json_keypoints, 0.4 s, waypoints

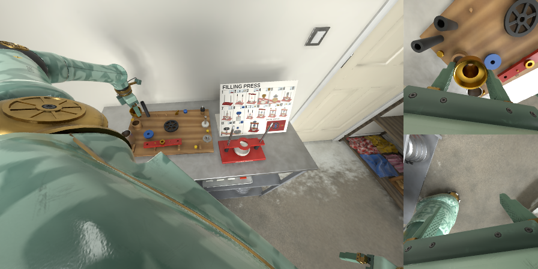R 350 -448 844, 0 0 -100, 0 -100 0, 110. L 265 667 954, 1 0 -100, -12 -99 0, 60. Base. Head 40 55. Camera 87 47 1481, 44 37 -82, 64 -77 0
{"right": {"points": [350.5, -448.4, 963.9, 350.5, -383.4, 843.9, 350.5, -513.4, 843.9]}, "left": {"points": [264.1, 667.5, 1074.0, 260.2, 627.4, 954.0, 269.6, 707.0, 953.9]}, "base": [0.0, 0.0, 0.000], "head": [0.695, 0.954]}

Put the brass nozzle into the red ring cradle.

{"right": {"points": [351.0, -448.8, 963.5, 351.0, -383.7, 843.6, 350.9, -513.7, 843.5]}, "left": {"points": [361.6, 555.4, 1088.6, 358.5, 521.8, 968.7, 365.8, 588.6, 968.6]}}
